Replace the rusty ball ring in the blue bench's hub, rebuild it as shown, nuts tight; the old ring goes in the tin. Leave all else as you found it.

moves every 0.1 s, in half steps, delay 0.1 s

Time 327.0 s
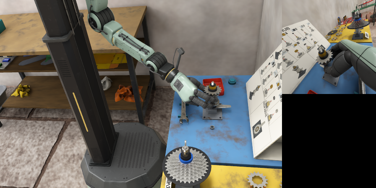C539 R542695476582557500501500400033t518531648i531582650m508584650r487552567e434634560

R493502499500512500500
R494502501500514500500
R493502499500514500500t510538486m499478491
R493502499500514500500
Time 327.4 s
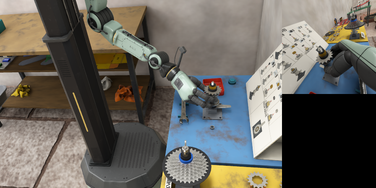C539 R542695476582557494493500400033t518531647i532583651m508584650r487552567e433634560

R494502501500516500500
R494500501500516500500
R494500501500514500500
R494502501500518500500t510538486i496475491
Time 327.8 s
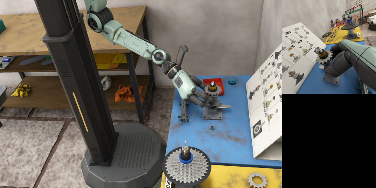C539 R542695476581557488486500401033t518531648i532583651m508584650r487552567e433634560

R495502503500528500500
R496500504500536500500
R496500506500540500500
R496500506500542500500
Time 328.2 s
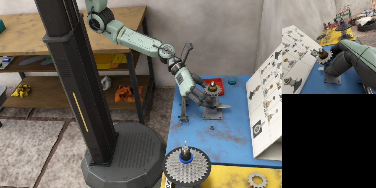C539 R542695476578557473468500405033t518531648i531583651m508584650r487552567e434634559

R496500506500544500500
R496500506500542500500
R495500507501534502500t512538486i496474491
R494500505501524502500
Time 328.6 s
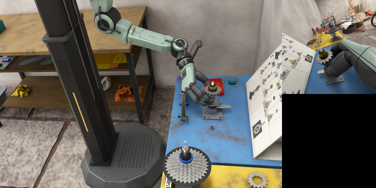C539 R543695477567557452442500419033t517531647i531583651m508585650r487552567e444634554

hold
hold
hold
R492500502t506520495i498487496m499488496
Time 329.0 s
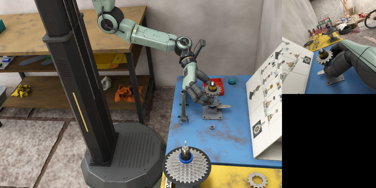C539 R543695477565557450439500421033t518531648i531582651m508584650r487552567e446634554

Rt499500500i500499500m500499500
R494500501t500499500i500501500m500501500
R496500500
R496502497500492500500t501501500i500501500m500501500
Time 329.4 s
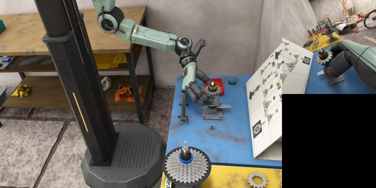C539 R542695477564557449438500422038t518527648i531584651m508585650r487552567e446634554

R497502495500476500500t500501500i500501500m500502500
R495500494500464500500t500497500i500505500m500505500r500500501
R494502492500456500500t501493500i500508500m500510500r500498505
R495502494500460500500t501493500i499506499m500507499r500497508
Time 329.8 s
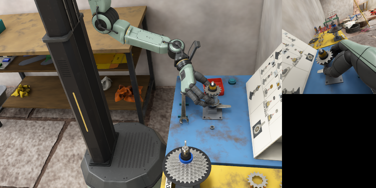C539 R542695476573558463455500411043t518525648i531587651m508589650r487552568e440634556

R496498497500470500500t501495500m500502499r500497508
R499498498500476500500t501499501m500498500r500499507
R498500496500480500500
R500498496500480500500r500500503
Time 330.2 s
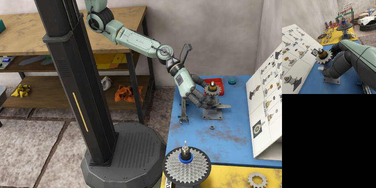C539 R542696476580558482478500402053t519520649i530591650m508592650r487548578e433634559

R498500496500480500500t500501500m500499500
R498500496500484500500
R499500498500488500500
R502498499500490500500
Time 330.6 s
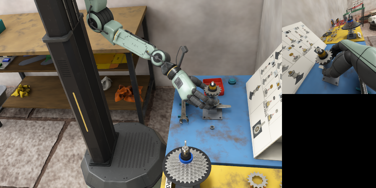C539 R542695476581558492491500400051t520521649i530592650m508591650r487548580e433634560

R499500498500490500500
R499500498500490500500
R499500498500490500500
R499500498500492500500
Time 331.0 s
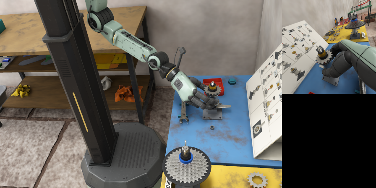C539 R542695476582558498497500400051t520521649i530592650m508591650r487548580e433634560

R499502498500492500500
R499500498500490500500
R501498497500490500500
R501500497500490500500
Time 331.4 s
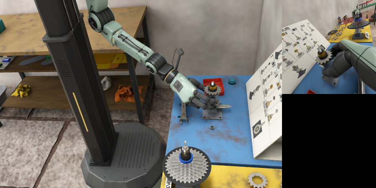C539 R542695475582558503504500400051t520521649i530592650m508591650r487548580e434634560

R501500497500492500500
R499500498500490500500
R499500498500486500500
R501500497500482500500
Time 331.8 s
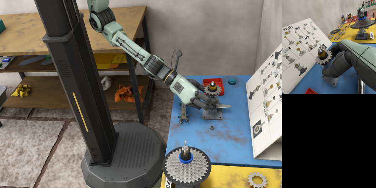C539 R542695475581557510512500401051t520521649i530592650m508591650r487548580e435634559

R503500496500480500500
R503498496500478500500
R501498497500478500500
R500500496500476500500
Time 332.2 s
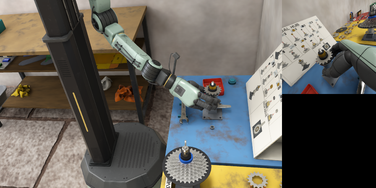C539 R542695475579557522527500404051t520521649i530592650m508591650r487548580e438634556

R504500494498464501500
R505502493500452500500
R506500490500446500500
R505500488501444502500
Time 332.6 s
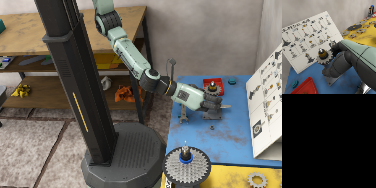C539 R542695475569557544554500416051t520521649i530592650m508591650r487548580e444634545

R504500491501454502500
R504498496501468502500
R502500499499482503500
hold
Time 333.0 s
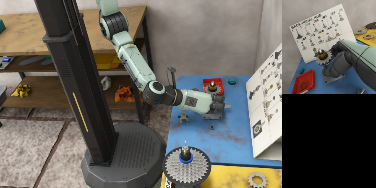C539 R543695474552557563577500436051t520521649i530592650m508591650r487548580e454628524

R499500503500500500500
hold
hold
Rt500502500i500499500m500498500
Rt500505500i500496500m500495500
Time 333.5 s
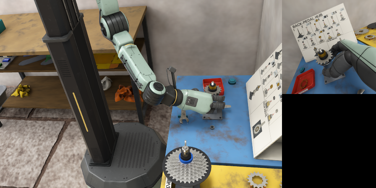C539 R543695474552557563577500436051t520521649i530592650m508591650r487548580e454628524

Rt500505500i500495500m500495500
Rt500505500m500495500
Rt500505500i500496500m500495500
Rt500500499i500496500m500495500
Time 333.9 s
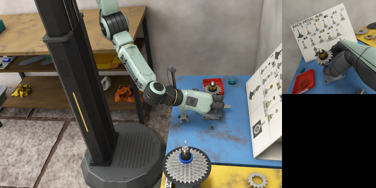C539 R543695474552557563577500436040t520526649i530586650m508585650r487548580e454628524

Rt500499500i500496500m500499500
Ri500496500
Ri500496500m500501499
Rt500506499i500498500m500497499
Rt502523495i499491498m499489497r500500498
Rt503537488i498483495m499482494r500500496
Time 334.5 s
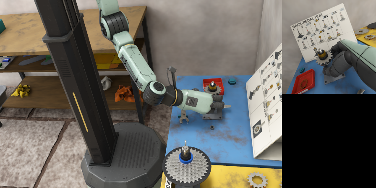C539 R543695474552557563577500436038t520526649i531582650m508583649r487548580e454628524

Rt504542485i498479493m499480492
Rt504542485i498478493m499479492r500500496
Rr500500497
Rr500500497
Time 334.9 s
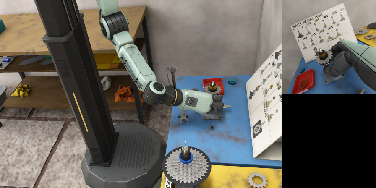C539 R543695474552557563577500436034t519528648i531581650m508582649r487548575e454628524

R500500500500504500500r500501497
R498500501500508500500
R498500501500512500500t505542484r500501497
R496500502500520500500
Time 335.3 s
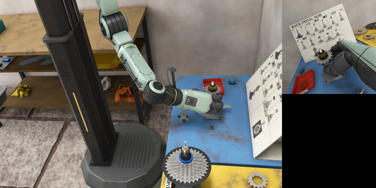C539 R542695474554558562575500434034t519528649i531581650m508581650r487549572e453629526

R495500503500530500500r500501497
R495502503499536498500
R495502503499540498500t507540485m499477490r500501498
R495502503499542498500
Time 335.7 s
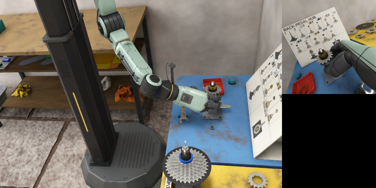C539 R542695475564558551562500422033t517530648i532582650m508583651r487550568e448632538

R495502503499544498500t510538487i495476492m498475489r500501499
R497504504499546498500
R497506504499546498500
R497506504498540496500t515537488i496474491m499474488
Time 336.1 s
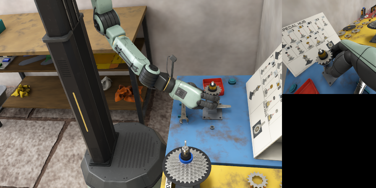C539 R541695475575558532538501408033t512532647i532583651m508584652r487551567e441634551

R505506506498530496500t509538486i497478492m500481491
R504506504499526498500
R506504504497524499500
R506506504497520499500
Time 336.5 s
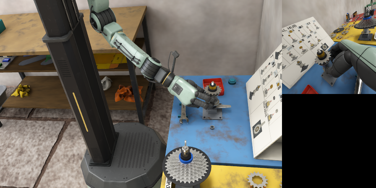C539 R540695475580558515518501402031t513532647i531583651m508581650r487551567e436634558

R506506499499516498500
R506506499499514498500t512535488i497475492m499478490
R506508499497514499500
R504508498497514499500
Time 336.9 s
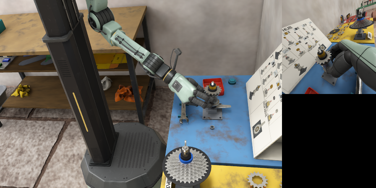C539 R540694476581558507508502400030t511534646i531585651m508583650r487551567e434634560

R504506498496514497500
R504508498496514497500
R503506496499512498500
R501506497499512498500t515534489m499475490
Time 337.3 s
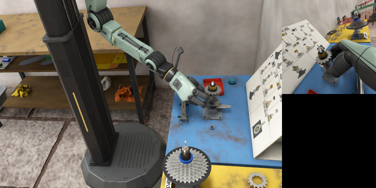C539 R541695476581558501501501400030t510535645i532585651m508584651r487551567e433634561

R501506497497514499500
R501506497497516499500
R501506497499516498500
R501504497499516498500t517533489i495473491m499474489
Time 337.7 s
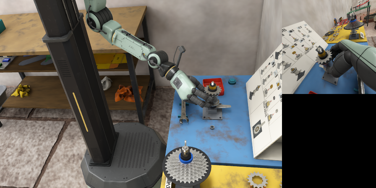C539 R541695476581558494493500400030t510535645i532585651m508585651r487551567e432634561

R501504497500516500500
R501504497500518500500
R508502498499520498500t510534488i497476492m499479491
R510502502499528498500
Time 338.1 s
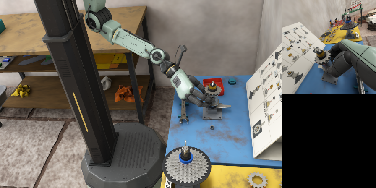C539 R540695476580558487483501401028t512535646i531584651m508581650r487551567e432634561

R512502501499534498500
R512502501497538499500
R513504503497542499500
R514504502497542499500
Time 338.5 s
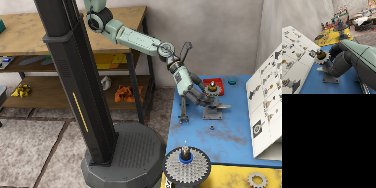C539 R540695477576558471464501407026t510537645i532584651m508580650r487551567e434634558

R520502499497538499500
R519502497498530501500
R518502496498520501500
R518504491497510499500t512524492i497482494m499486494
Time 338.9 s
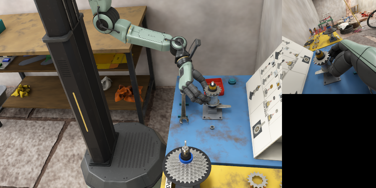C539 R539695478566558451440500420020t510540644i531581650m508577649r487551567e442634555

Rt512519494i497484495m500488495r500500501
Rt512515497i498486496m500491496r500500502
Rt512510499i498489497m500493497r500499503
Rt508506500i499492498m500496498r500499502
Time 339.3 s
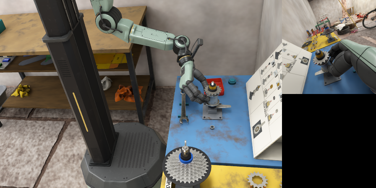C539 R539695478564558449437500422020t509540644i531582650m508577649r487551568e444634555

Rt503502500i499497500m500499500r500500499
Rt500501500i500501500m500501500
Rt501500500
R515504490t501499500m500501500
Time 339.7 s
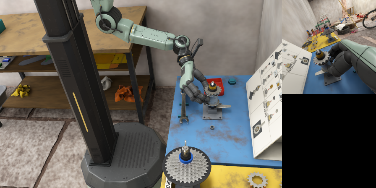C539 R540695478564557449437500422022t507539644i531583650m508579649r487551568e444634555

Ri500500499m500501500
Rt502496501i500502500m500503500
Rt507488504i500507500m500508501r500499503
Rt510480505i500511500m500512501r500499506
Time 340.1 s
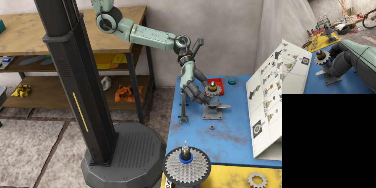C539 R540695478564557448437500422028t506538643i531586650m508583649r487551568e445634554

R510504493500502500500t516473506i500511500m500512501r500497508
Rt513477503i500510500m500511500r500498508
Rt504490501i500507500m500509500
Rt499499500i500503500r500500503
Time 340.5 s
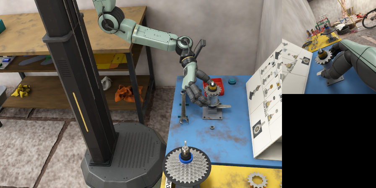C539 R542695477563557448437500423068t522510649i531598650m508596650r487548577e446634554

hold
Rr500500501
R499500498
R498496501
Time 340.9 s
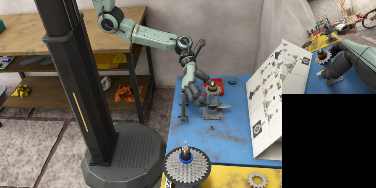C539 R541695477563557448436500423069t520512649i531600650m508600650r487548579e446634554

R487486511
R477476521
R461464530501498502500
R454456534504494504500
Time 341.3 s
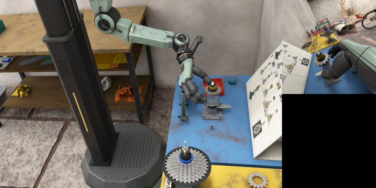C539 R538691480563558448437500423069t520512649i531600650m508600650r487548579e442634555

R462458528508488512500
R477462516512484519500
R491468504516480523500
R499472498517476525500
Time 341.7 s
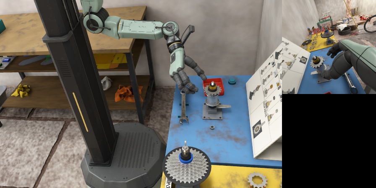C539 R530683486561568459444500417069t520512649i531600650m508600650r487548579e429634559

R503474496517472530500
R503472496514472533500
R503470496512472534500
R502472499512470537500
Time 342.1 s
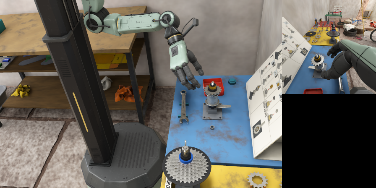C539 R530677486547586482465500406069t520512649i531600650m508600650r487548579e431634559

R504472498511468539500
R506472499509468540500
R506472499507470541500
R504472500504470540500
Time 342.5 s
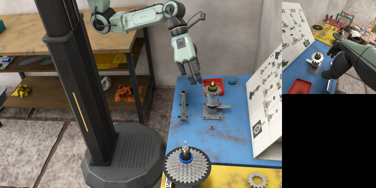C539 R530671487525597496486500401069t520512649i531600650m508600650r487548579e438635556

R504476500502474535500
R503482501500480527500
R503490501500486518500
R501496502
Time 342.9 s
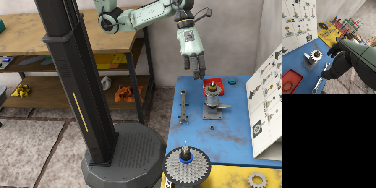C539 R530667487501600500505500400069t520512649i531600650m508600650r487548579e448634551

hold
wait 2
Rm500499500
Rt500495500i498506501m499487495
Rt500486501i494516501m499469480
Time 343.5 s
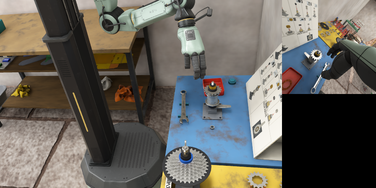C539 R530667487500600500505500400069t520512649i531600650m508599650r487548579e449634551

Rt500479499i492518500m499459459
Rt500480498i493516498m501467448
Ri494510497
hold
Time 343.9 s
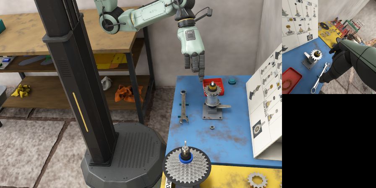C539 R530667487500600500505500400077t520493649i523620650m507557609r487548579e449634551

Rm500499494
hold
Rt500505501i500495501
R501500493500494500500t500509502i500490502
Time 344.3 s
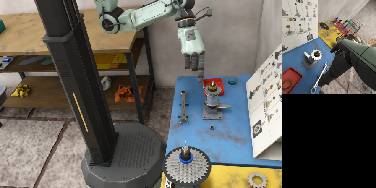C539 R530667487500600500505500400081t520488648i520624648m507552590r487548579e449634551

R503500483500486500500t500512501i500488501
R506500472500476500500t500512500i500488500
R506498463498468501500t500511500i500489500
R506498459497464499500t500510500i500490500
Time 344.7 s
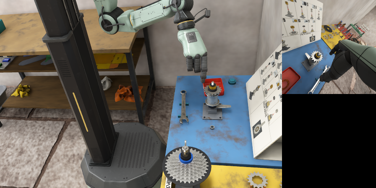C539 R531667482500600500519500402061t520501649i520610650m507552590r487548579e448634551

R508500458499464498500t500509499i500489494
R508500458499464498500t500509494i500489488
R508500458496462497500t501511485i502490483
R508500458496462497500t502510482i502491486
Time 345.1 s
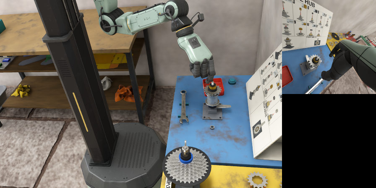C539 R533667472501600499549498413038t520516643i521593638m507552590r487548579e449634548

R508500458499464498500t502508486i502491493
R508498458499464498500t501508493i501490498
R506500459499462498500t500509498i500495500
R507500456497462499500t500506500i500499499
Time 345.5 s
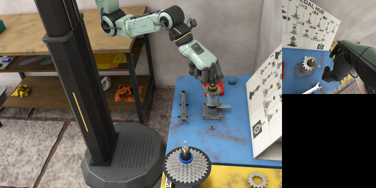C539 R535667463502600498572497430021t522527629i523582631m507552590r487548579e452633542

R507500456499464498500t500503498i501495497m500500498r500500499
R508500458499464498500t500494500i500498500m500501500r500500501
R506500459499464498500t500497500i500498501
R506506463499466498500t500502500r500500501
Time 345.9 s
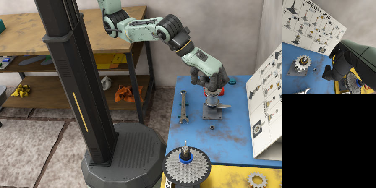C539 R536667453503600498588496453021t522526629i523580630m507553589r487548580e456630531

R506518468499470498500
R505544473500478500500t500505500
R504572480500484500500t501505499i501494498m500500499r500500499
R504592489499490498500t500499500i500500499m501500500
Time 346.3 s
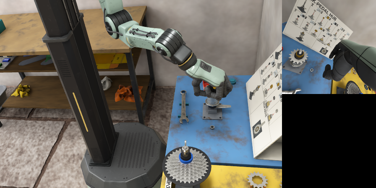C539 R538676447504600499595496471015t522532628i523579630m508553589r487548580e459627524

R500602496499496498500t500501500i500501500m500500501
R499606498m500500501
R498606501498500501500
R499586503
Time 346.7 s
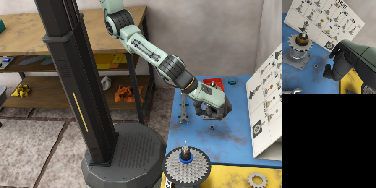C539 R538696446504600500596496473015t522533629i523580630m508553590r487548579e460626522

R501560502
R500534500
R499516503
hold
